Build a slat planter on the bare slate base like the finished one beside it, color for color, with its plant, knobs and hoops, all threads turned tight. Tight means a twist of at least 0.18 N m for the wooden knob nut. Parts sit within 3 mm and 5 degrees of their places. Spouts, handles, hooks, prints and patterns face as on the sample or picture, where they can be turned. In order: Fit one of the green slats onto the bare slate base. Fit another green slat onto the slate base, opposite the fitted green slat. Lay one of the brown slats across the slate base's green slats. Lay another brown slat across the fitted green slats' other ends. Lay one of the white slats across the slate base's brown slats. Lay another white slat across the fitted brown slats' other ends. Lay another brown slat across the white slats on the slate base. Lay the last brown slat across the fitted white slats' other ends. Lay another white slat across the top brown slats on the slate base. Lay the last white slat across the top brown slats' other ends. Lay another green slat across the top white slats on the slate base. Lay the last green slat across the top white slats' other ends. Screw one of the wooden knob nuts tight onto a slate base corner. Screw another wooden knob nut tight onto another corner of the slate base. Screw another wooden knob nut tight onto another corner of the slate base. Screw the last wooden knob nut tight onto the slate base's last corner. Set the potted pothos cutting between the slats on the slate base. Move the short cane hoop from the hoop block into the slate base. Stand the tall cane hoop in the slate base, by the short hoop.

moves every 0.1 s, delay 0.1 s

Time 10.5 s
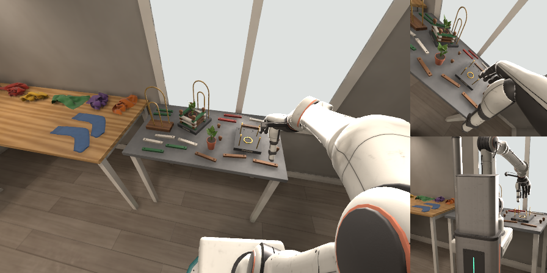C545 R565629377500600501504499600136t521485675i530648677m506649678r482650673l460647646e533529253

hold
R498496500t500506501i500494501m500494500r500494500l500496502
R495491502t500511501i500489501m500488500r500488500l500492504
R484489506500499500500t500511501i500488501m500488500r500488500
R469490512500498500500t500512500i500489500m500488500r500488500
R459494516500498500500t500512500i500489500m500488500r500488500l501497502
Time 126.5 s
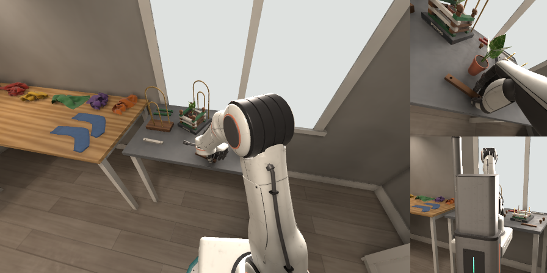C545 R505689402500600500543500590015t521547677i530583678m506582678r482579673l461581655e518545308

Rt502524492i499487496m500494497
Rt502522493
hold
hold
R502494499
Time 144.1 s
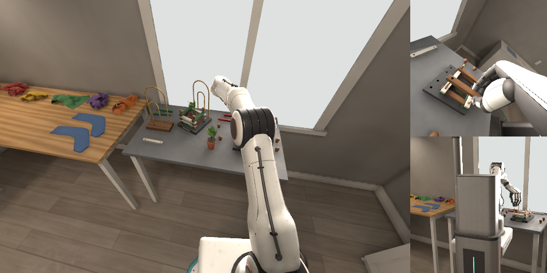C545 R548656429502600497598498478012t522550676i530584678m506584678r482578673l461581655e526568333

R501506499500500500500
R501506499
R501506499
R501505499
hold
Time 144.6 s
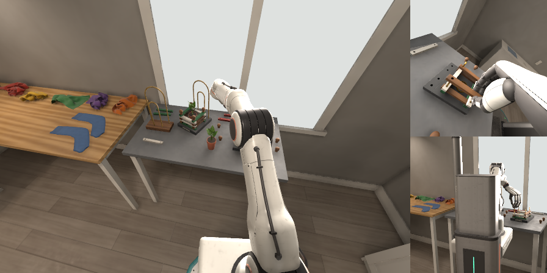C545 R547660429502600497598498478012t522550676i530584678m506584678r482578673l461581655e526570334

R500500499
hold
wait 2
R501502499
R501507499
R501513498501500500500
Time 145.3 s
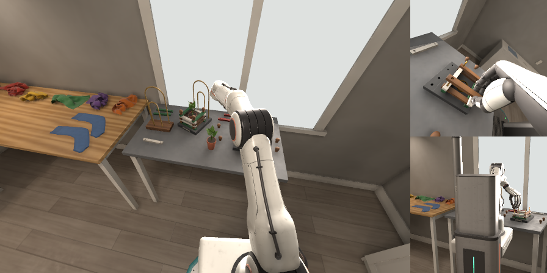C545 R547661430502600497598498478012t522550676i530584678m506584678r482578673l461581655e526570334

R500516498502500499500i499487495m500491496
R500517498503500499500
R500516498
R500513498502500500500
R500508499
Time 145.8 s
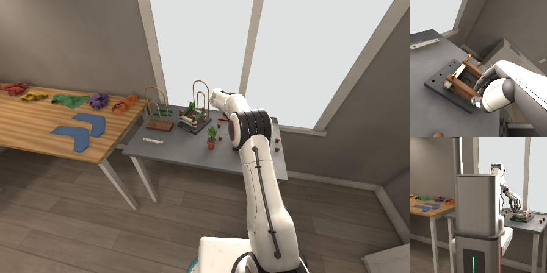C545 R547671429503600500598497478012t522550677i530584678m506583678r482578673l461581655e525571335

R501503499
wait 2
Rt501510497i500494498m500496498
Rt499500500i500499500m500499500
Rt500499500i500501500m500501500r500501500l500501500
Rt500499500i500502500m500502500r500502500l500502500
Rt500499500i500502500m500503500r500503500l500503500
Rt500498500i500503500m500503500r500504500l500504500
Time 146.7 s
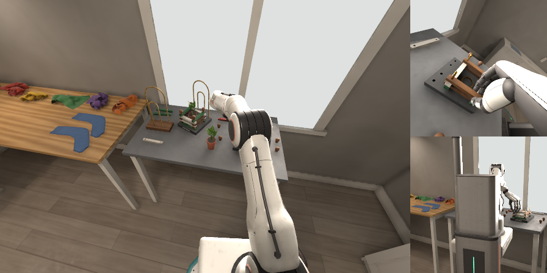C545 R547672429503600501598498478016t522547677i530585678m506585678r482579673l461582655e525571335

Rt500495500i500504500m500504500r500509500l500509500
Rt500496500r500510500l500509500
Ri500501500
hold
hold
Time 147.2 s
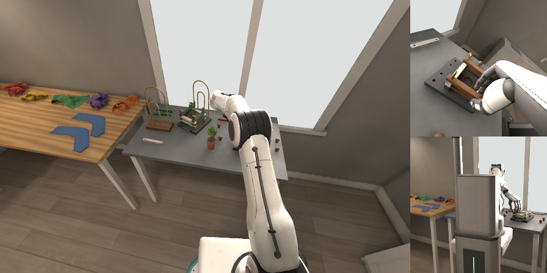C545 R547672429503600501598498478025t521543677i530590678m506589678r482590673l461592655e525571335

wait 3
R500495499
R500490499
R499479499
R496467499
R490458500500499500500
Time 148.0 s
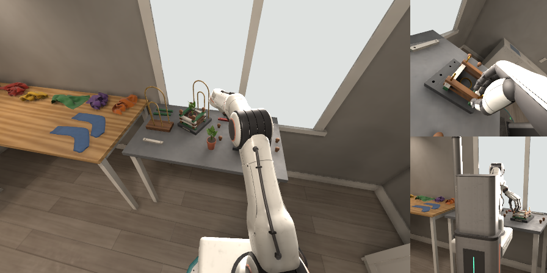C545 R547669429503600501598498478025t521543677i530589678m506589678r482591673l461593655e525570334

R482455500499497500500
R474457500499493500500
R467461501500488500500
R461468501500485500500
R458474501500483501500
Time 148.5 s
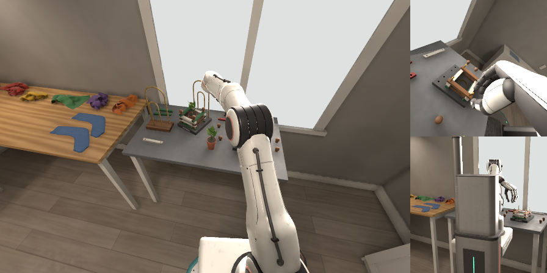C545 R535645430503600501599497489025t521543677i530589678m506589678r482591673l461593655e521562328

R454479502500482501500
R453483502500482501500
R451487502500482501500
R451490502500482501500
R451494501500482501500
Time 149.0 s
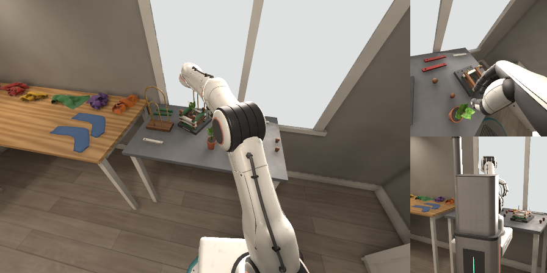C545 R509634431502600501597498523025t521543677i530589678m506590678r482591673l461593655e513558321

R450497502500481501500
R451500502500481501500
R450503502500482501500
R450506501500482501500
R451509501500482502500
